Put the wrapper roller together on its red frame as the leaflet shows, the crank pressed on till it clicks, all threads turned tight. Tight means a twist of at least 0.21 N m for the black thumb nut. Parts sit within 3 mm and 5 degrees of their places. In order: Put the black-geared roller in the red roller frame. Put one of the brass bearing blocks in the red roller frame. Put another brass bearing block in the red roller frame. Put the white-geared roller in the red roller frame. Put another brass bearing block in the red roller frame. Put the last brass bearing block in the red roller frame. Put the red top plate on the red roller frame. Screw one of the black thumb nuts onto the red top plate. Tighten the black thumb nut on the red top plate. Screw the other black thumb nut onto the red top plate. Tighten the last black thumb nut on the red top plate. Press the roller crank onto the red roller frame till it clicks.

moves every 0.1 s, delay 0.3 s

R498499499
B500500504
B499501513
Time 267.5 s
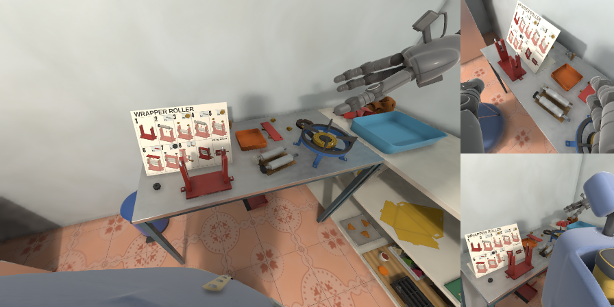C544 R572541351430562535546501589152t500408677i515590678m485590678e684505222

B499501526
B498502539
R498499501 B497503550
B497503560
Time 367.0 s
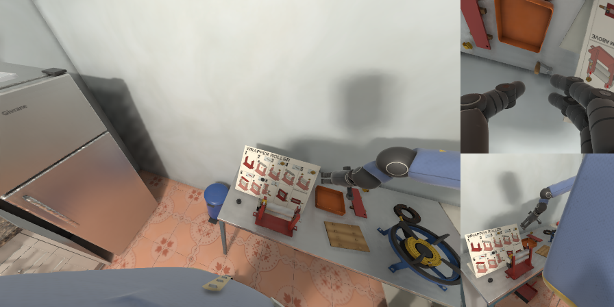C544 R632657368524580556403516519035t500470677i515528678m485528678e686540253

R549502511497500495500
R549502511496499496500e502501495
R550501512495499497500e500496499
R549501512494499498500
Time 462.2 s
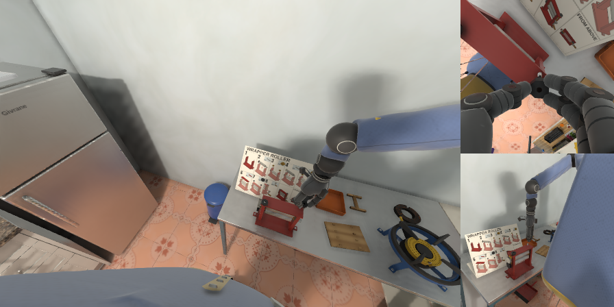C544 R580658335501600498594500533017t500480676i515519677m485520678e660516294

R499503501e500501500
R499503501e501502500
R498503501e503505499
R499504500500500501500e503507498
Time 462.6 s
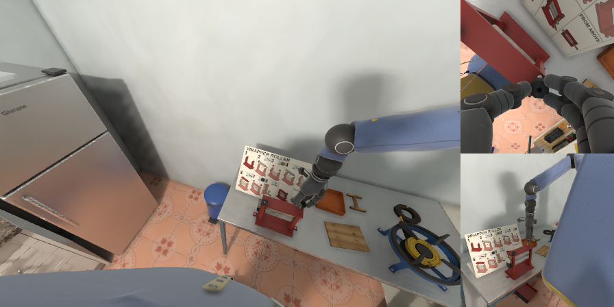C544 R580660336500600497594502534017t500480676i515519677m485520678e660517295

R499504500
R499504500
R498504499
R498505499
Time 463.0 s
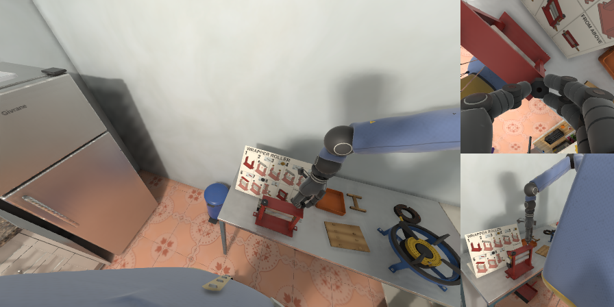C544 R580662337499600497594502534017t500480676i515519677m485520678e660518296

R499504499
R499504499
R499504498t500523490i500482493
R499506498t500526488i500480492m500479492
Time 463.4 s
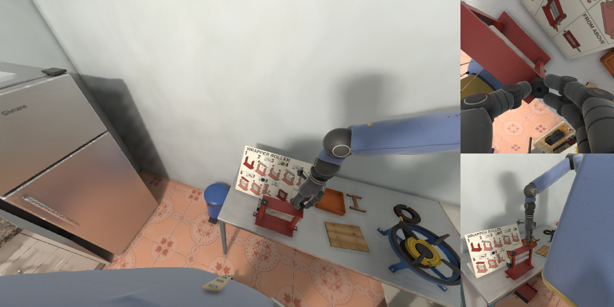C544 R580665337498600497594503534017t500480676i515519677m485520678e660521296

R499499499t500529486i500477491m500477491
Rt500531484i500477490m500475490
hold
hold
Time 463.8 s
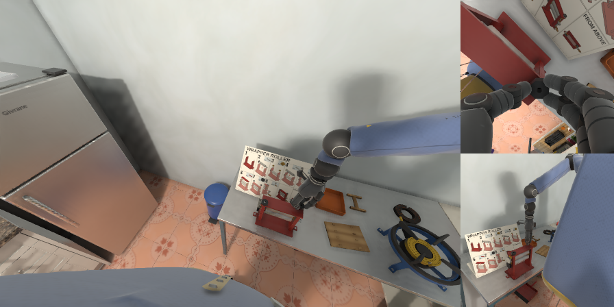C544 R580665337499600497594502534017t500480676i515519677m485520678e661521297

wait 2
R499499499500521500500
R499500499500541499500
R500500499500548499500e507510494
R500500499500549499500
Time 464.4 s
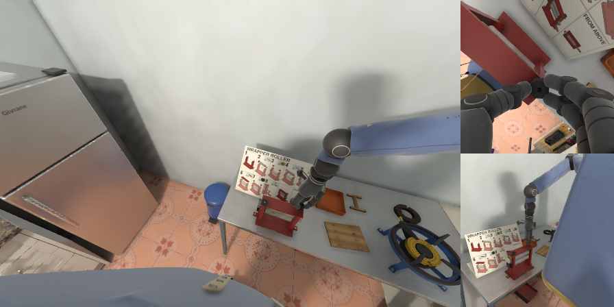C544 R580665337498600497595502530017t500480676i515519677m485520678e661522296

R499500499500548499500
R500500499500548499500e506509495
R500500499500547499500
R500500499500547499500
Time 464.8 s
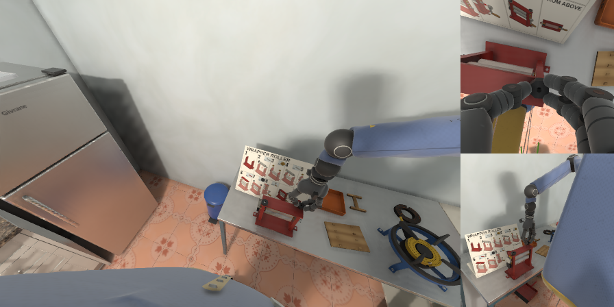C544 R580665337498600498595502468017t500480676i515519677m485520677e663525294

R500500499500547499500e505508496
R500500499500547499500
R500500499499547499500
R500500498499546499500e503507498
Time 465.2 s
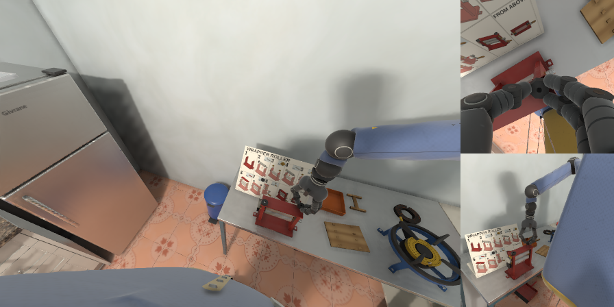C544 R580665338498600500543501410017t500480676i515519677m485520678e665529292

R500500498499547499500
R500500498499547499500e503507498
R500500498500547499500
R500500498500547499500e504508497
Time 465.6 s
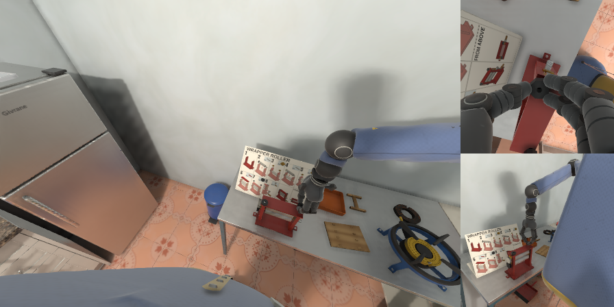C544 R581665338499600501474500403017t500480676i515519677m485520678e666532292

R500500498499548500500
R500500498499548500500e503508497
R499500498499548500500
R499500498499547500500e504507496
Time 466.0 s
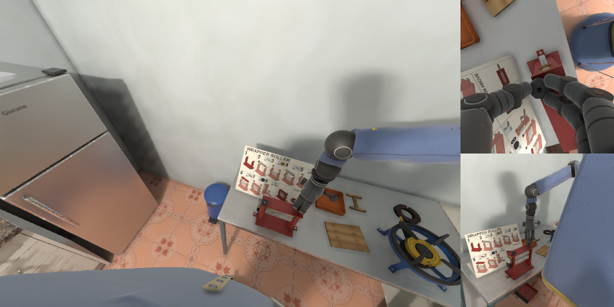C544 R581665337500600501423501437017t500480676i515519677m485520678e667534292

R499500498500548500500
R499500498500547499500
R499500498500546499500e502507498
R499500499500547500500
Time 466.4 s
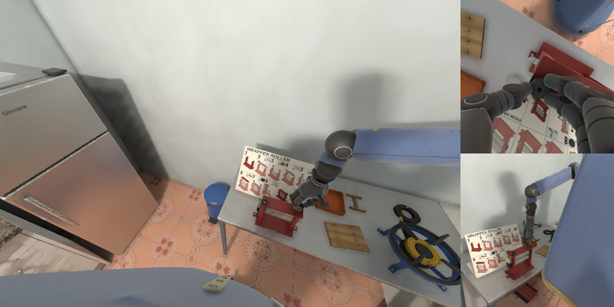C544 R581666337500600500400500503017t500481675i515519677m485520678e668537291

R499500499500548500500t500529486i500476490m500474489e502507497
R499500499499547500500
R499500499499547500500t500527487i500478491m500477490
R499500499500547500500t500512495i500490496m500489496e503507496
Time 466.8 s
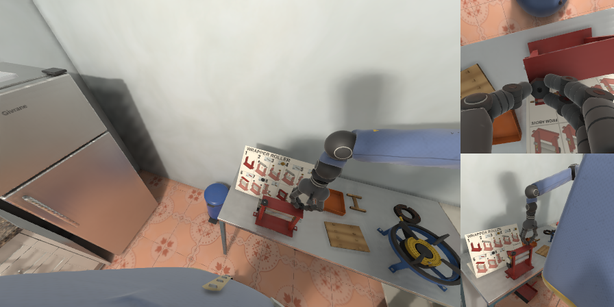C544 R581665336500600500432500574017t500481675i515519677m485520678e669540290

R499500499500547499500t500499500i500501500m500500501
R499500499500538499500t500498500i500502500m500502500
R500500499500520500500t500497500i500502500m500503500
Rt500497500i500503500m500503500
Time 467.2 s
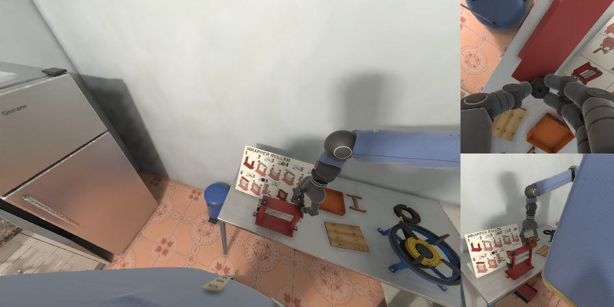C544 R580665336500600500488500599017t500480675i515519677m485521678e669542290

Rt500494500i500506500m500505500
Rt500494501i500506500
Ri500506500
R498498500500491499500i500503501
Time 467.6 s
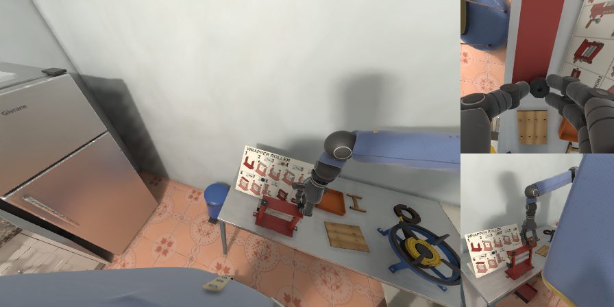C544 R580666336500600500522500597025t500476676i515524678m485524678e669544290

R499498500500472500500i500500501e500494499
R499499500500458500500i500499500
R500499500500453500500
R500499500500452500500e501496498
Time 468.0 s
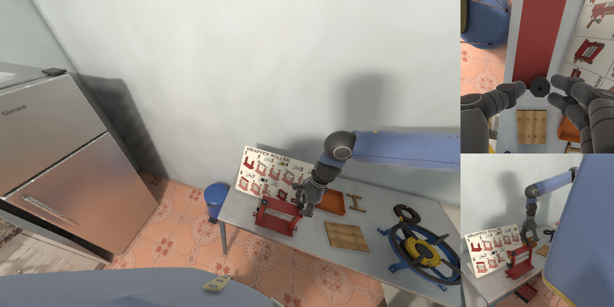C544 R580666336500600500511500599035t500471676i515530678m485528678e669542290

R500498500500452500500t500499500
R499498500500452500500e500494499
R499499500500452500500
R499499500500452500500e500494499
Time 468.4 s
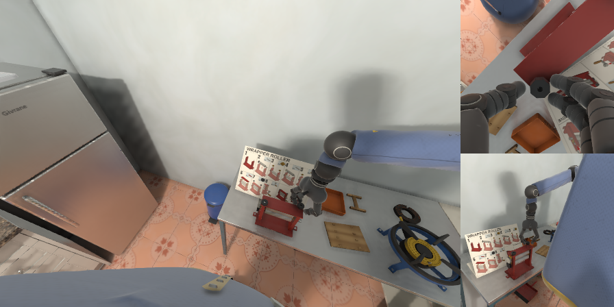C544 R581666336500600500444500583034t500471677i515528678m485528678e668540291

R499499500500452500500
R499498501500452500500
R498499501500453500500e498495501
R498499500500453500500
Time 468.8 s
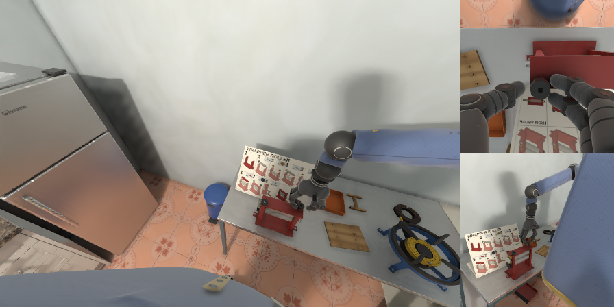C544 R581666337500600500403500524035t500470677i515528678m485528678e668537291

R498498501500452500500e499494500
R498499500500452500500
R497499500500453500500e500495500
R497498500500452500500
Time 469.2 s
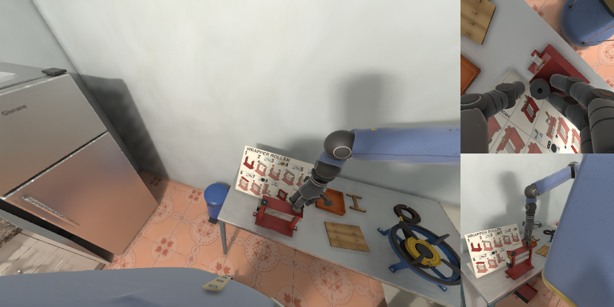C544 R581666337500600500412500453035t500470677i515528678m485528678e666534292

R498498500500452500500e498493501
R498499500500453500500
R497499500500452500500e498494501
R497499499500452500500
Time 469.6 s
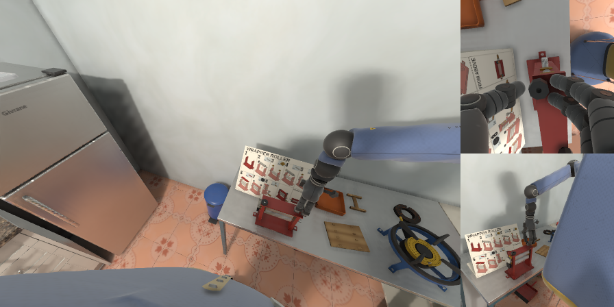C544 R581666337500600500457500410035t500470677i515528678m485528678e665532293

R497498499500452500500e499494500
R498498499500453501500
R498499499500452501500e499494499
R498499498500452500500
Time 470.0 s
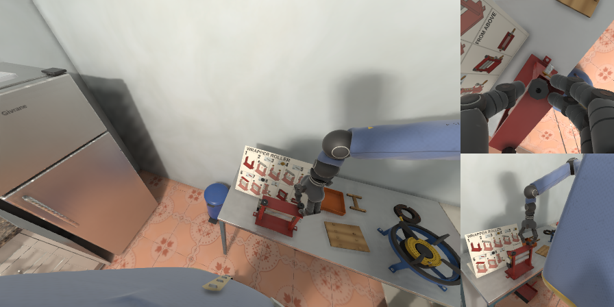C544 R580666337500600500536499407035t500470677i515528678m485528678e663528295

R497499498500453500500
R498499498500453500500e498494500
R499498498500452500500
R499498498500452500500t500502500i500498500m500497500
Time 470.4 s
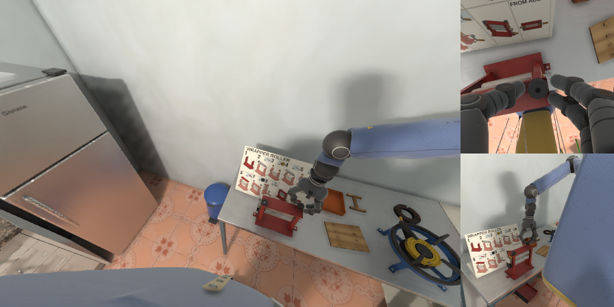C544 R580666337500600500589500454035t500470677i515528678m485528678e662525296

R498499498500452500500t500511500i500490500m500489500e499494500
R499499499500453500500t500506498i500496499m500496499
R499499499500466500500t500503500i500498500m500497500
R499499499500484500500t500502499i500498499m500498499
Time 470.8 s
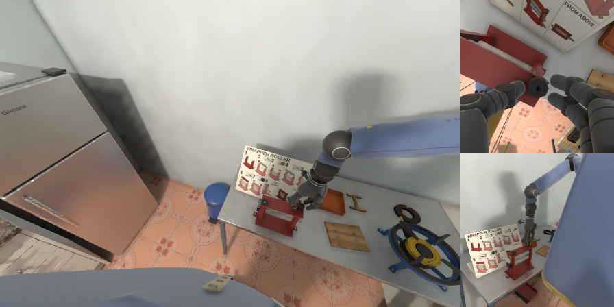C544 R580665337500600500599500517035t500470677i515528678m485527678e661522296

Rt500515496i500488497m500488497
Rt500527488i500479492m500479492
R498499499500501500500t500528487i500479492m500479492
R498498500500513500500t500528487i500479492m500480492e502501498
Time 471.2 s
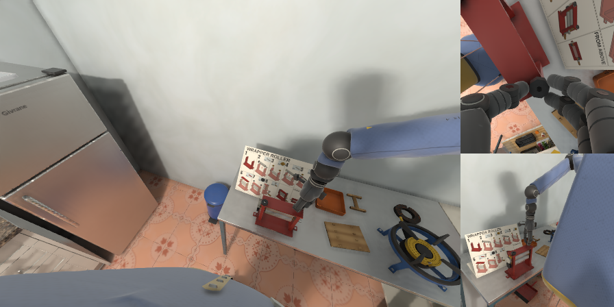C544 R580666336500600500579500562024t500476676i515524678m485522678e660521297

R498498500500532500500t500529486i500477491m500479491
R499498501500544500500m500478491e505507496
R499498501500547500500t500530485i500476490m500477490
R499498501500548500500
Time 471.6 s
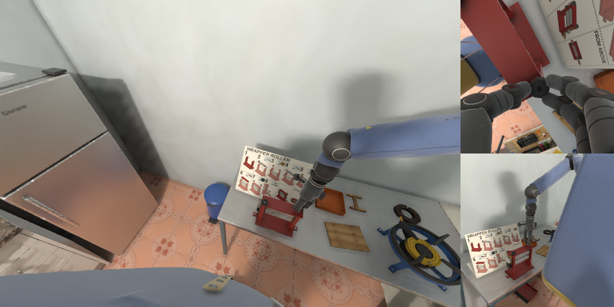C544 R580666336500600500587500550018t500479675i515521677m485518677e660521296

R500498501500548499500e504508497
R500499501500548499500
R500498501500548499500e505508496
R501498501500548500500
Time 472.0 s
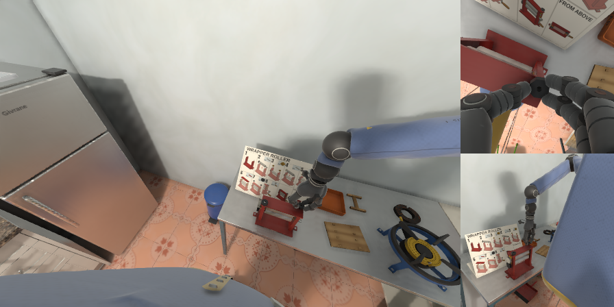C544 R580666337500600500598500480017t500479676i515520677m485518677e662525296

R501499500500548500500e505508495
R502499500500548499500
R502499500500547499500
R502499499500548499500e507508494
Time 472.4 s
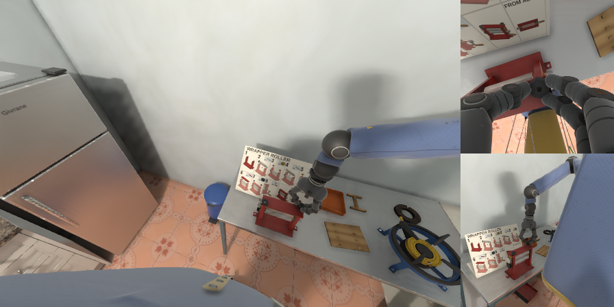C544 R580666337500600499567500426017t500480676i515520677m485518677e663527295

R502499499500548499500
R502499498500547499500e505507495
R502499498500547499500
R502499497500547499500e506508494
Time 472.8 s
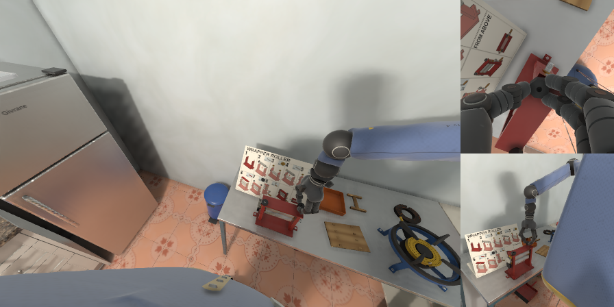C544 R580666338500600499492499400017t500480675i515520677m485518677e665532294

R502499497500548499500
R501499497500548499500e504507496
R501499496500548499500
R501499496500547499500e505507495
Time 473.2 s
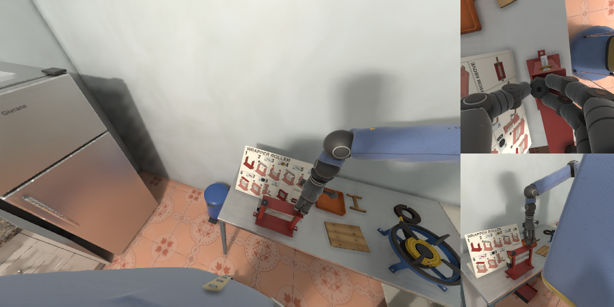C544 R581666338500600500435500424017t500480675i515520677m485518677e666533292

R500499496500547500500e504506495
R500499496499548500500e503507496
R499499496499547499500e504507497
R499499496500547499500e504508496
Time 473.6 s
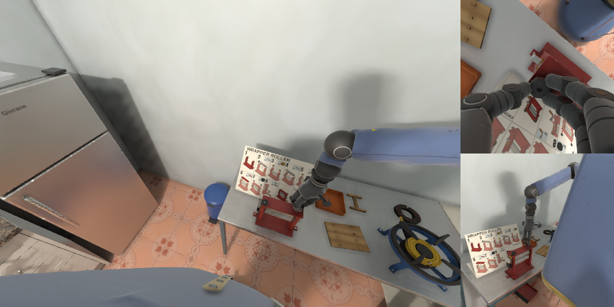C544 R581666337500600500400500496017t500480675i515521677m485518677e668537291

R498499497500548499500e503509497
R498498497499547500500
R498498497499547500500e504507496
R498499497500548499500t500523489i500481493m500483493
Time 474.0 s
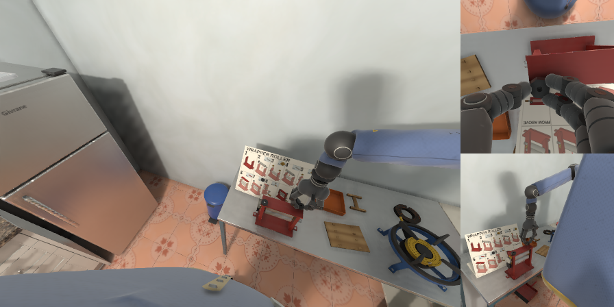C544 R581666336500600500423500564017t500480675i515521677m485518677e668540290

R497499498500548499500t500508497i500493498m500494498e501505499
R497498499500546500500t500499500i500501500m500501500
R498498499500531500500t500498500i500502500m500502500
R498499499499512500500t500497500i500503500m500503500
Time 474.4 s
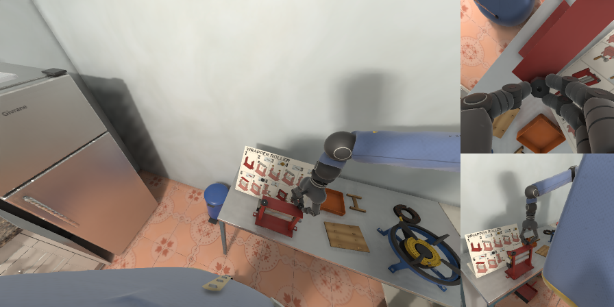C544 R581667336500600500475500597017t500480675i515521677m485518677e669543290

Rt500496500i500503500m500503500
R499499499500500499500t500494500i500505500m500507500
R499499499i500506500m500508500
Ri500504500m500505500
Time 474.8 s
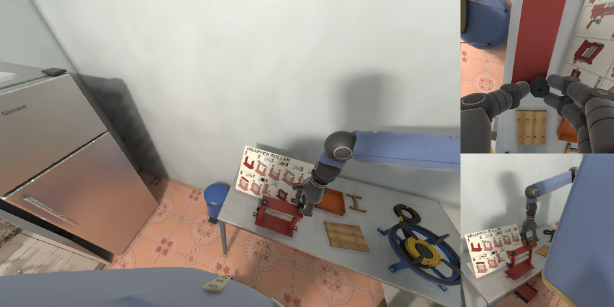C544 R580666336500600500521500598023t500477676i515524678m485521677e669543290

R498499500500499500500t500498501i500500501
R499499500500484500500m500500501
R500498499500464500500i500499500e503495496
R500498499500454500500
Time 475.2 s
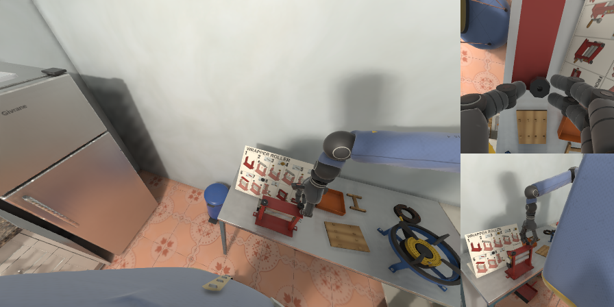C544 R580666336500600500521500598035t500472676i515529678m485528677e669543290

R499498500500453500500e500494499
R499499500500453500500
R499499500500452500500e500495499
R500499500500452500500
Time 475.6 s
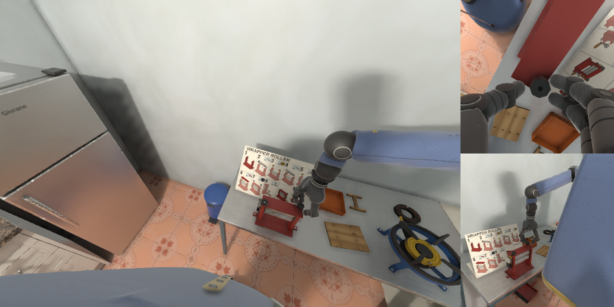C544 R581666336500600500477500597036t500470677i515528678m485529678e669542290

R500498501500452500500e501495498
R499499501500452500500
R498499500500452500500e499494500
R498499500500452500500
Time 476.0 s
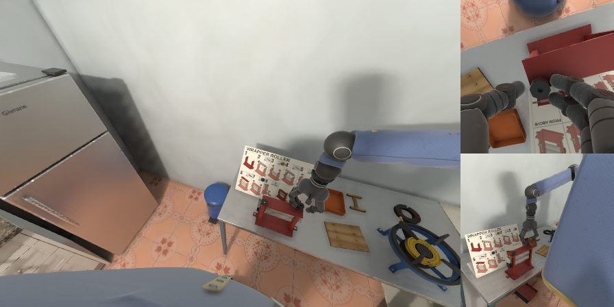C544 R581666336500600500418500557036t500470677i515528678m485529678e668539291

R498498500500453500500
R498498501500453500500e498494501
R498499501500452500500
R498499500500452500500e498494501
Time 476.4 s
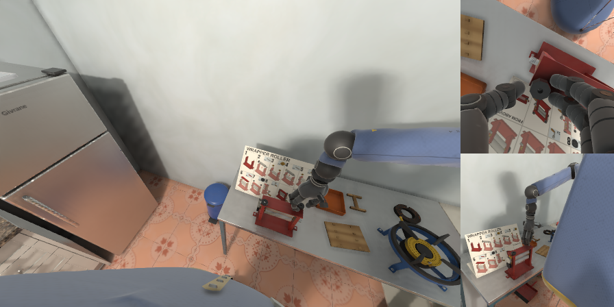C544 R581666337500600500402500479036t500470677i515528678m485528678e667536291

R498499500500452500500
R497498500500452500500
R497499499500453500500e498494501
R498499500500452500500
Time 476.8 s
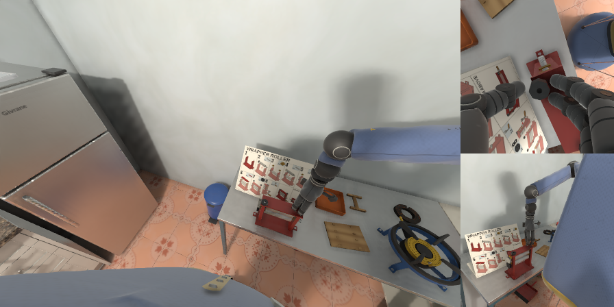C544 R581666337500600500441500419036t500470677i515528678m485528678e666533293

R498498500500452500500e499493500
R497498499500452500500
R497499498500452500500e499494500
R497499499500453500500
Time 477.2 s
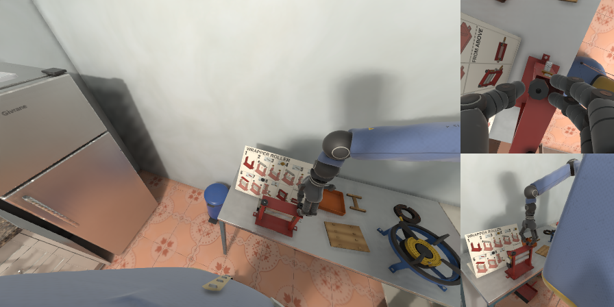C544 R581666338500600500500500400036t500470677i515528678m485528678e664530294

R498498499500453500500e500494499
R498499498500452501500
R498499498500452501500e500494498
R498499498500453500500
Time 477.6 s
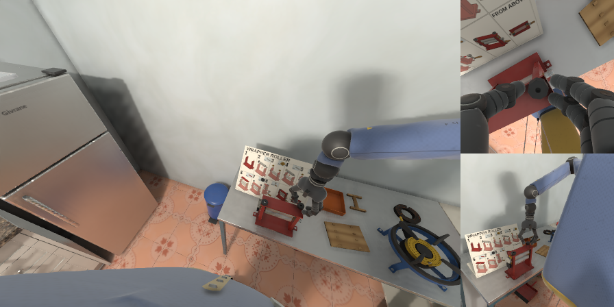C544 R580666337500600500573500432036t500470677i515528678m485528678e662526295

R499498498500453500500
R499499498500452500500t500506500i500495500m500493500e499493499
R499499499500452500500i500496500m500495499
R498498499500456500500t500511496i500492498m500491497
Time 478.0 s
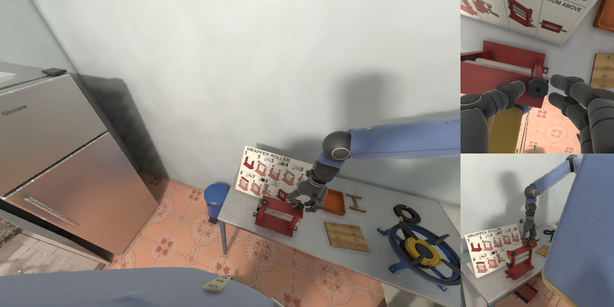C544 R580666337500600500599500489036t500470677i515528678m485528678e661524296

R499498499500472500500t500506500i500495500m500494500
Rt500501500m500496500
R499499499500499500500t500506498i500496499m500497499
Rt500519492i500487495m500488495e500499499
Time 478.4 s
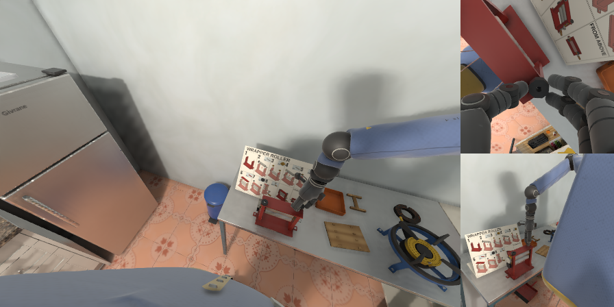C544 R580666336500600500580500560023t500478676i515523677m485522677e660521296

Rt500530485i500478491m500479491
Rt500530485i500477491m500479491
R499498500500504500500t500530485i500476491m500478491
R499498500500520500500
